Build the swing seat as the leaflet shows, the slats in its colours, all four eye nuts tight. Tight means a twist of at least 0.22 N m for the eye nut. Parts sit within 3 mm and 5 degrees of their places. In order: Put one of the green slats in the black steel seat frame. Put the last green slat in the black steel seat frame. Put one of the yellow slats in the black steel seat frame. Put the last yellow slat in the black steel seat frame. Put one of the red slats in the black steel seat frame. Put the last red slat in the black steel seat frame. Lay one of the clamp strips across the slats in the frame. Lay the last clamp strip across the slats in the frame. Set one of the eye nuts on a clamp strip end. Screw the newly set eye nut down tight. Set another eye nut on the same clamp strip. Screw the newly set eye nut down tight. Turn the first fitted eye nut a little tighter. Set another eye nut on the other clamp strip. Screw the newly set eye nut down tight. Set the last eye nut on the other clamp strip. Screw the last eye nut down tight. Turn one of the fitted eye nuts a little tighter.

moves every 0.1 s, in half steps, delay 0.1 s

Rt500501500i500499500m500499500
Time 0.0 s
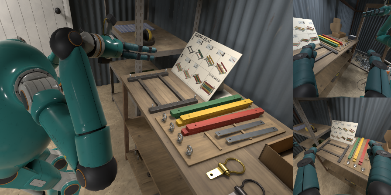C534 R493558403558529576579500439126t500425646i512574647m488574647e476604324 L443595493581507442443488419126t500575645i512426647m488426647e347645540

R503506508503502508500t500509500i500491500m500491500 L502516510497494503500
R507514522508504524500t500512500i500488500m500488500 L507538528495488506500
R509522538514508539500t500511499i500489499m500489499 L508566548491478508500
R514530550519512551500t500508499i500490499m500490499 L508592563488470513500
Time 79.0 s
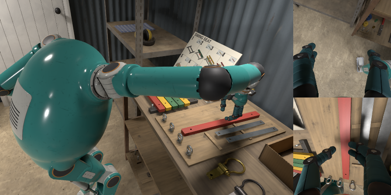C534 R594638426491597523536525410032t500475645i512524647m488524647e547564362 L395717528538587532565500424126t500575645i512426647m488426647e330631458

R499544501
R499532501t500499500
R500526500
R500524500
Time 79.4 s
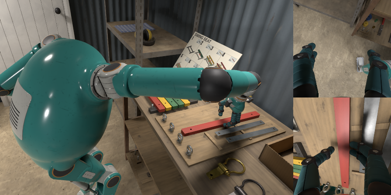C534 R594646427491596525535526410038t500472645i512527647m488527647e548566363 L395717528538587532565500424126t500575645i512426647m488426647e330631458

R500516500
hold
hold
hold
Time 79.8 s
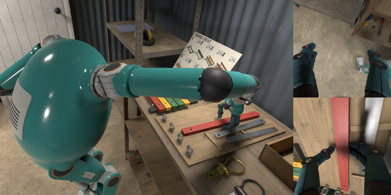C534 R594648427491596525535526410038t500472645i512527647m488527647e548566363 L395717528538587532565500424126t500575645i512426647m488426647e330631459

hold
R500502500501498501500t500505500i500495500m500495500
R500502500500498503500
Rt500505500i500495500m500495500
R500500500t500505500i500500499m500495500
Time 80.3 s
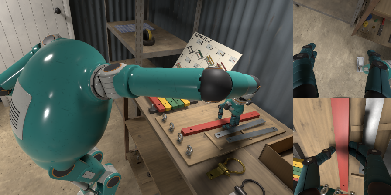C534 R594648427490596525535527410031t500476645i512523647m488523647e548566364 L395717528538587532565500424126t500575645i512426647m488426647e330631459

Rt500506498i500494498m500495498
Rt500519492i500484494m500485494
Rt500531484i500475490m500475489
Rt500533482i500473489m500473488
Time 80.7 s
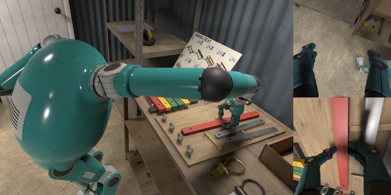C534 R594647427490596525535527410017t500483643i512518645m488518645e548566363 L395717528538587532565500424126t500575645i512426647m488426647e330631459

Rt500527485i500477491m500478491
R500502500t500529484m500478491
R500490500
R497474500
